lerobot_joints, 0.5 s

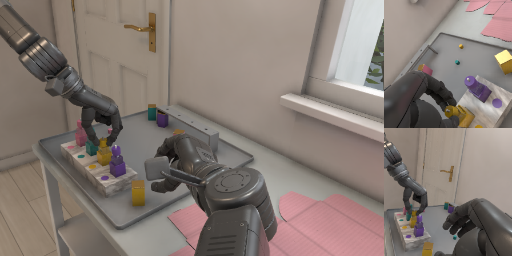R joints 57 78 -54 114 148 -38 -41, 431 -185 159, -8 71 -70, 66 57 50, 36, tips 15 21 124, 21 72 125, 4 72 125, -12 73 122, -28 75 109. L joints 124 37 -119 125 61 -55 79, 458 75 98, 0 1 -100, -92 38 1, 12, tips 16 -33 124, 23 -60 125, 6 -60 125, -10 -43 56, -22 -42 51. Torso joints 185. Base. Camera 149 -551 472, 62 65 -44, 74 -68 5
{"right_j1.pos": 57.3, "right_j2.pos": 77.9, "right_j3.pos": -54.1, "right_j4.pos": 114.3, "right_j5.pos": 147.7, "right_j6.pos": -38.2, "right_j7.pos": -40.6, "right_grip.pos": 38, "right_thumb_x.pos": 15.0, "right_thumb_y.pos": 20.9, "right_thumb_z.pos": 124.5, "right_index_x.pos": 21.0, "right_index_y.pos": 72.3, "right_index_z.pos": 125.4, "right_middle_x.pos": 4.1, "right_middle_y.pos": 72.3, "right_middle_z.pos": 125.4, "right_ring_x.pos": -12.4, "right_ring_y.pos": 73.0, "right_ring_z.pos": 121.7, "right_little_x.pos": -27.6, "right_little_y.pos": 74.8, "right_little_z.pos": 109.4, "left_j1.pos": 124.5, "left_j2.pos": 36.6, "left_j3.pos": -118.7, "left_j4.pos": 125.4, "left_j5.pos": 60.6, "left_j6.pos": -54.9, "left_j7.pos": 78.6, "left_grip.pos": 13, "left_thumb_x.pos": 15.9, "left_thumb_y.pos": -32.8, "left_thumb_z.pos": 124.0, "left_index_x.pos": 23.2, "left_index_y.pos": -60.4, "left_index_z.pos": 125.3, "left_middle_x.pos": 6.4, "left_middle_y.pos": -59.7, "left_middle_z.pos": 125.2, "left_ring_x.pos": -10.4, "left_ring_y.pos": -43.2, "left_ring_z.pos": 55.7, "left_little_x.pos": -21.9, "left_little_y.pos": -42.0, "left_little_z.pos": 50.9, "t1.pos": 184.5, "forward.pos": 0.0, "left.pos": 0.0, "turn_left.pos": 0.0}

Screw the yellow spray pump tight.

{"right_j1.pos": 57.3, "right_j2.pos": 77.9, "right_j3.pos": -54.1, "right_j4.pos": 114.3, "right_j5.pos": 147.6, "right_j6.pos": -38.2, "right_j7.pos": -40.5, "right_grip.pos": 38, "right_thumb_x.pos": 15.1, "right_thumb_y.pos": 20.5, "right_thumb_z.pos": 124.5, "right_index_x.pos": 20.9, "right_index_y.pos": 71.9, "right_index_z.pos": 125.7, "right_middle_x.pos": 4.1, "right_middle_y.pos": 72.3, "right_middle_z.pos": 125.4, "right_ring_x.pos": -12.5, "right_ring_y.pos": 72.9, "right_ring_z.pos": 121.8, "right_little_x.pos": -27.5, "right_little_y.pos": 75.1, "right_little_z.pos": 109.4, "left_j1.pos": 122.8, "left_j2.pos": 42.5, "left_j3.pos": -119.3, "left_j4.pos": 115.4, "left_j5.pos": 96.6, "left_j6.pos": -34.4, "left_j7.pos": 6.3, "left_grip.pos": 0, "left_thumb_x.pos": 14.4, "left_thumb_y.pos": -41.0, "left_thumb_z.pos": 122.0, "left_index_x.pos": 22.6, "left_index_y.pos": -55.3, "left_index_z.pos": 123.4, "left_middle_x.pos": 6.1, "left_middle_y.pos": -55.5, "left_middle_z.pos": 123.6, "left_ring_x.pos": -10.6, "left_ring_y.pos": -42.9, "left_ring_z.pos": 55.6, "left_little_x.pos": -21.3, "left_little_y.pos": -41.1, "left_little_z.pos": 51.3, "t1.pos": 184.2, "forward.pos": -0.1, "left.pos": 0.0, "turn_left.pos": 0.0}
